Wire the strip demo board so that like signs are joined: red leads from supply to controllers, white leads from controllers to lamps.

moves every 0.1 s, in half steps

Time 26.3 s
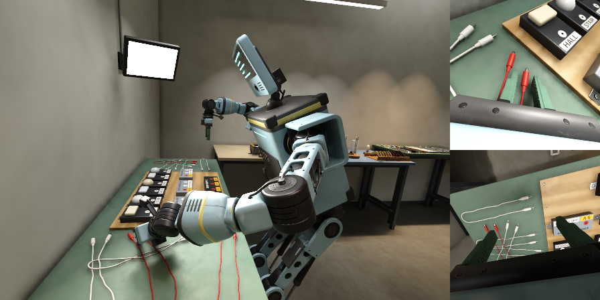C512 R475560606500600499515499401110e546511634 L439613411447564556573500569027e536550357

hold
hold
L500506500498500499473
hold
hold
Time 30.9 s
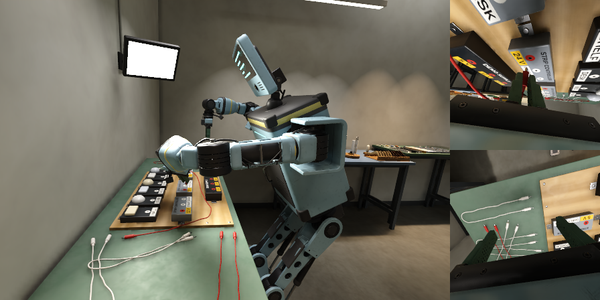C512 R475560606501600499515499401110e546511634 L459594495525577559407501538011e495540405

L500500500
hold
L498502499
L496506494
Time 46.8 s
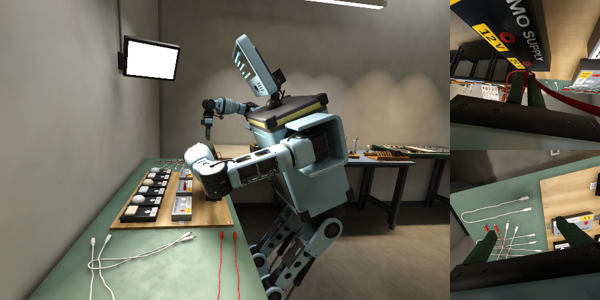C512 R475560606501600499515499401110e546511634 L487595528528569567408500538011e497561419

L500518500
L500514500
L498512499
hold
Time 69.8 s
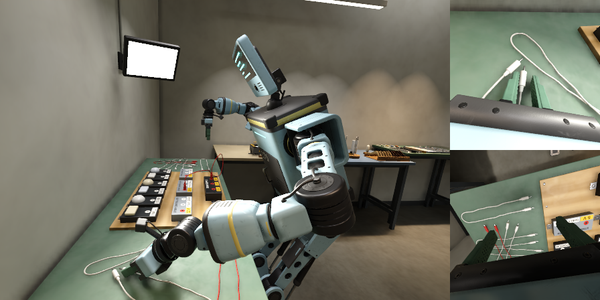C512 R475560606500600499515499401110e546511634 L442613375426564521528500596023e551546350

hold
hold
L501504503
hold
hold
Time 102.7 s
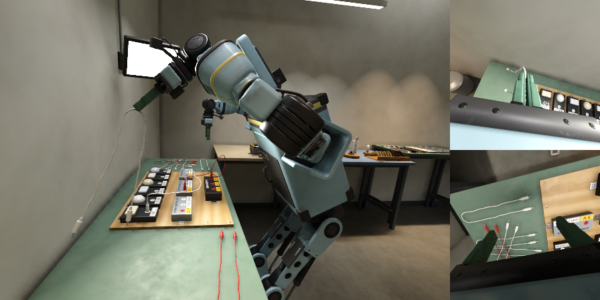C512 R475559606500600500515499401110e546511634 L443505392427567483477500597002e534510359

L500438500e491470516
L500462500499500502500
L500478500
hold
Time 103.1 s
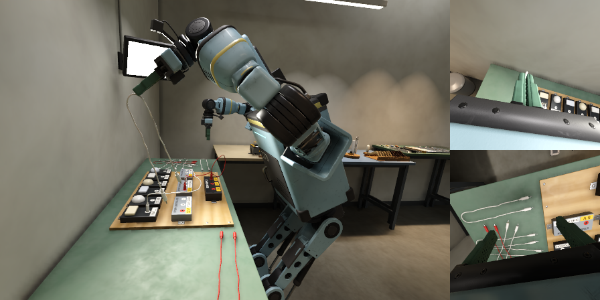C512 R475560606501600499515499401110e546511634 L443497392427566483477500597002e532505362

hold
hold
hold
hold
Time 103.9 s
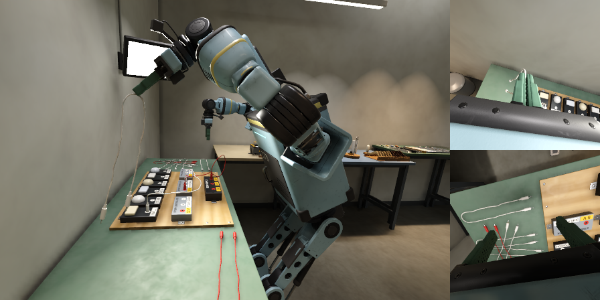C512 R475560606501600499515499401110e546511634 L443497392427566483477500597002e532505362

hold
hold
hold
hold
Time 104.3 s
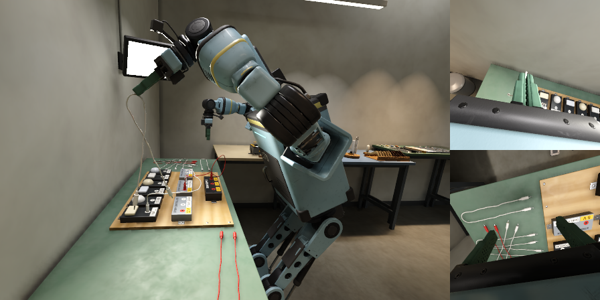C512 R475560606501600499515499401110e546511634 L443497392427566483477500597002e532505362

hold
hold
hold
hold
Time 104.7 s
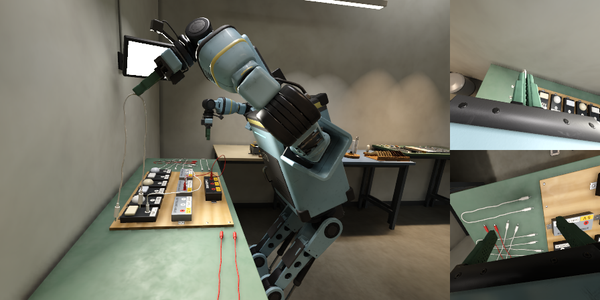C512 R475560606501600499515499401110e546511634 L443497392427566483477500597002e532505362

hold
hold
hold
hold
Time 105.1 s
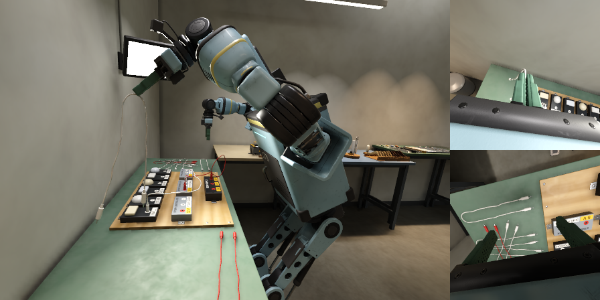C512 R475560606501600499515499401110e546511634 L443497392427566483477500597002e532505362

hold
hold
hold
hold
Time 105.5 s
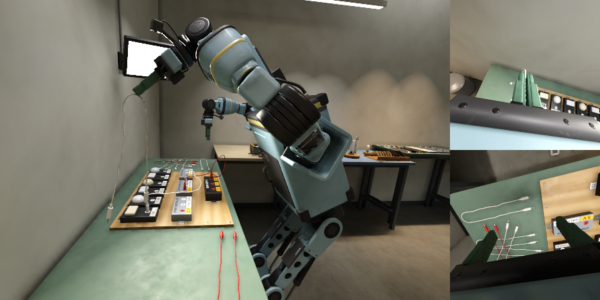C512 R475560606501600499515499401110e546511634 L443497392427566483477500597002e532505362

hold
hold
hold
hold
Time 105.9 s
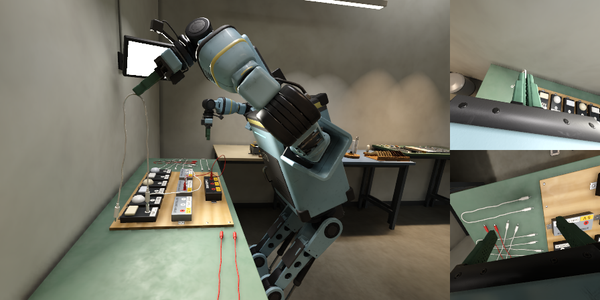C512 R475560606501600499515499401110e546511634 L443497392427566483477500597002e532505362

hold
hold
hold
hold
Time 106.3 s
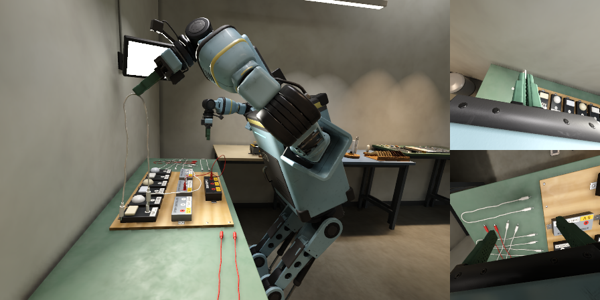C512 R475560606501600499515499401110e546511634 L443497392427566483477500597002e532505362

hold
hold
hold
hold
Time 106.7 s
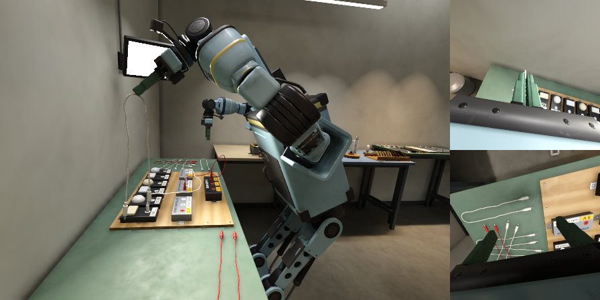C512 R475560606501600499515499401110e546511634 L443497392427566483477500597002e532505362

hold
hold
hold
hold
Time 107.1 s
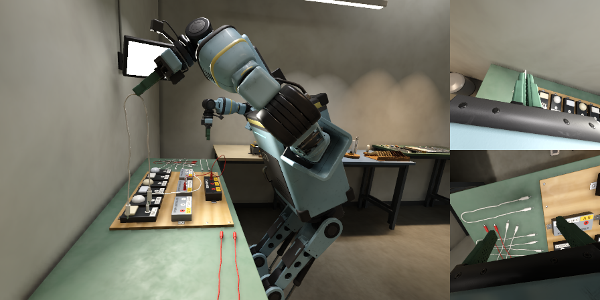C512 R475560606501600499515499401110e546511634 L443497392427566483477500597002e532505362

hold
hold
hold
hold
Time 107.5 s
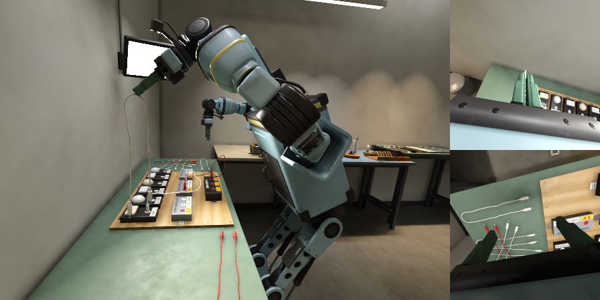C512 R475560606501600499515499401110e546511634 L443497392427566483477500597002e532505362

hold
hold
hold
hold
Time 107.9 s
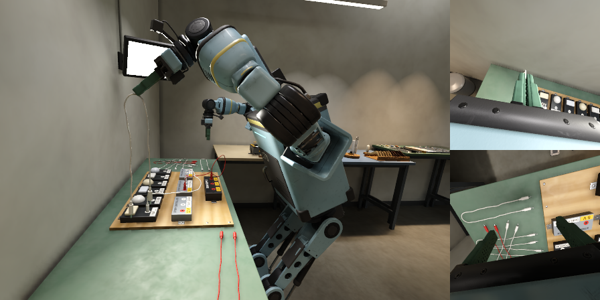C512 R475560606501600499515499401110e546511634 L443497392427566483477500597002e532505362

hold
hold
hold
hold
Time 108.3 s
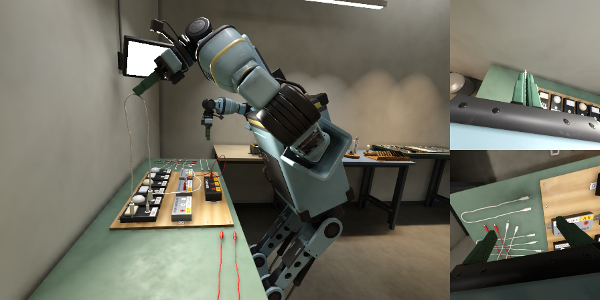C512 R475560606501600499515499401110e546511634 L443497392427566483477500597002e532505362

hold
hold
hold
hold
L501508509
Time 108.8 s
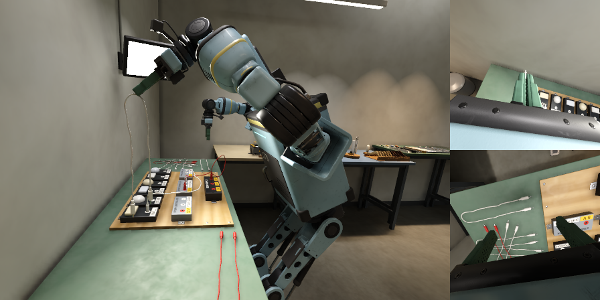C512 R475560606501600499515499401110e546511634 L443497392427566483477500597002e532505362

L502518520
L505530531
L508538540
L509544545
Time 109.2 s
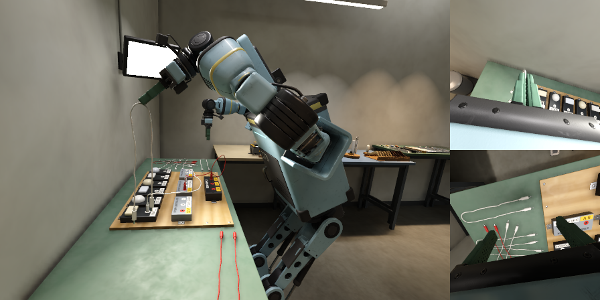C512 R475560606501600499515499401110e546511634 L445504399427566483477500597002e531507361

L508546547
L508546547
L508546547
L508546547
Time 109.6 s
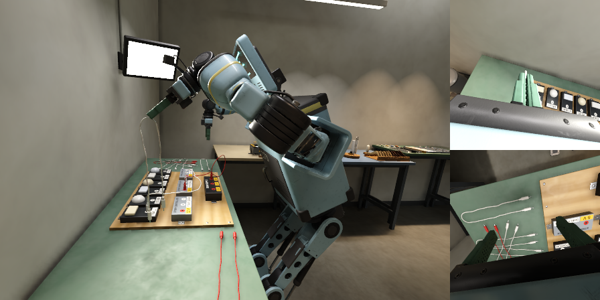C512 R475560606501600499515499401110e546511634 L446514409427566483477500597002e529509362

L508548547501500498500
L509550537e487506508
L510552522501500496500
L509562492502500494500
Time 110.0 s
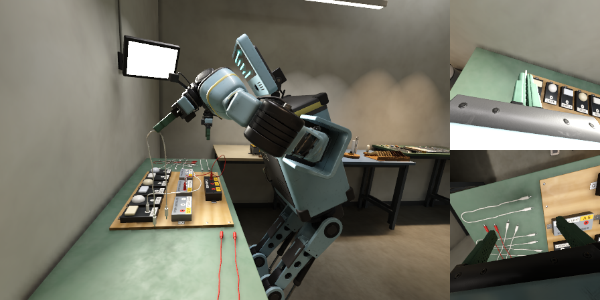C512 R474560606500600499515499401110e546511634 L448524416428567483477500597002e526512363

L508574461503500490500
L510584436504500489500
L512586422502500488500
L512588418502502488500
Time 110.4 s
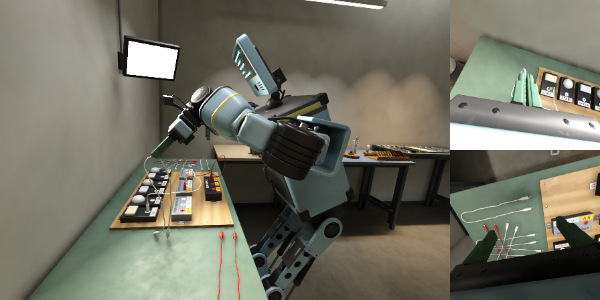C512 R475560606501600499515499401110e546511634 L450541404433573484477500597002e535521356

L510588415502500486500e566532464
L511590413502500486500
L510588415504500489500
L513588414504500489500
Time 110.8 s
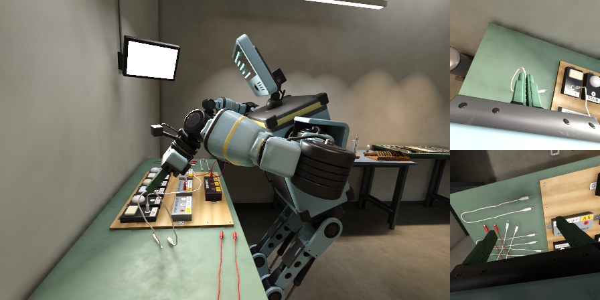C512 R475560606500600499515499401110e546511634 L453563384441580486477500597002e548528350

L513588414504500487500
L510588415502500486500
L510590415502500488500
L510588415502500488500
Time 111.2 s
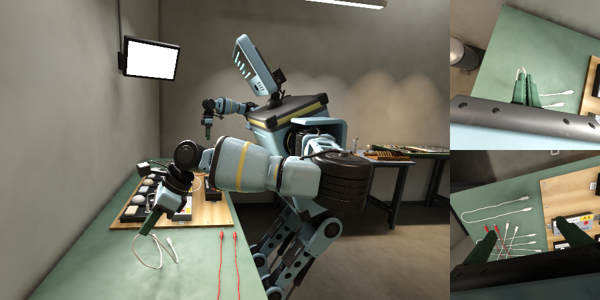C512 R475560606500600499515499401110e546511634 L455580368448585488477500597002e556533348

L510588415502500486500
L512586418504498489500e504508499
L510582421504498489500
L509572427501500490500
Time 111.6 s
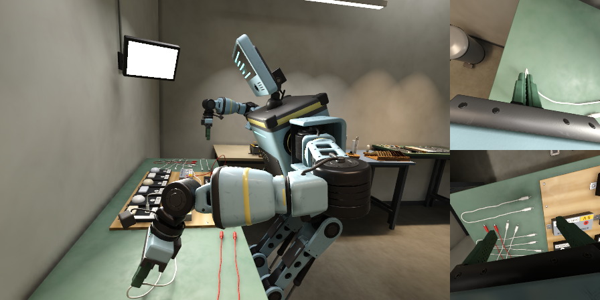C512 R475560606500600499515499401110e546511634 L458600347458590490477500597002e557535347

L509564440500500494500
L507544458501500496500
L503526476
L501510490
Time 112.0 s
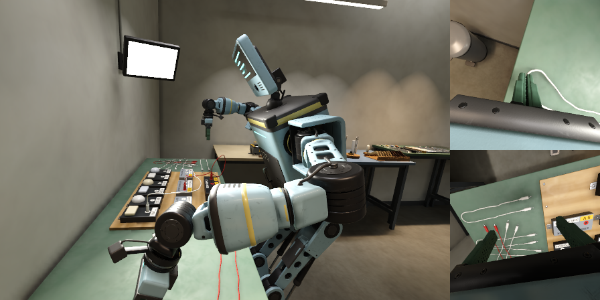C512 R475560606500600499515499401110e546511634 L459609339460591491477500597002e555538348

L501504498
hold
hold
hold
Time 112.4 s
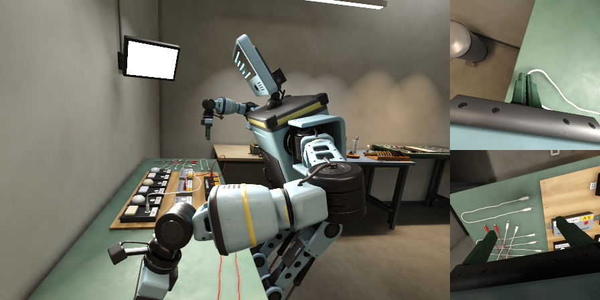C512 R475560606501600499515499401110e546511634 L459609339460591491477500597002e555538348

hold
L500500500500500500525
hold
hold
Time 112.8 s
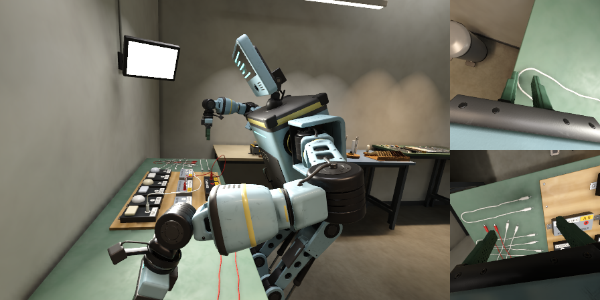C512 R475560606501600499515499401110e546511634 L459609339460591491477500597027e555538348

hold
hold
hold
L500488500
L500474500499502502500
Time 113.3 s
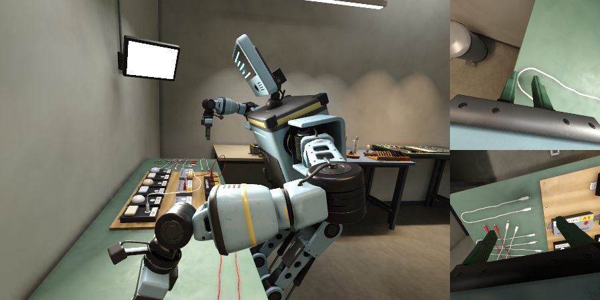C512 R475560606501600499515499401110e546511634 L459608339460591491477500597027e555538348

L499450502499508502500
L500428506499512504500
L500398513498522506500
L502380521499532508500
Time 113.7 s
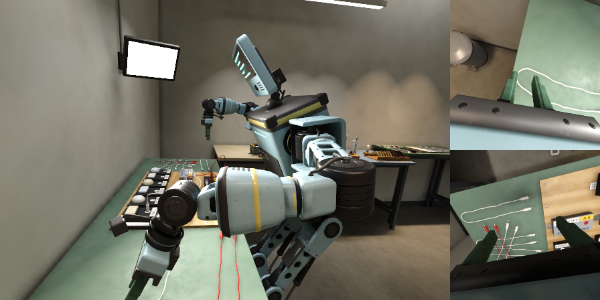C512 R475560606501600499515499401110e546511634 L459593341457590494487500599027e559535347

L503386537500542513500
L505406550500550515500
L506430559501554515500
L508452566503554516500
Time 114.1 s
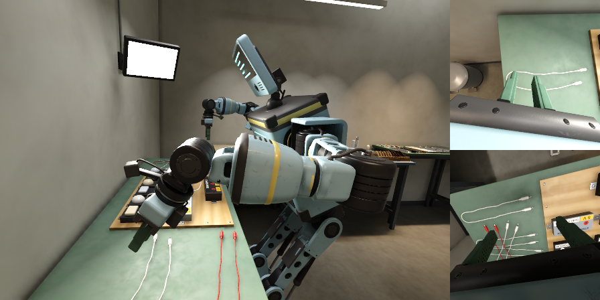C512 R475560606501600499515499401110e546511634 L460572351449585511521500598027e565531346

L509470570505554516500
L510482573508554515500
L512492573508554513500
L514502576509554511500
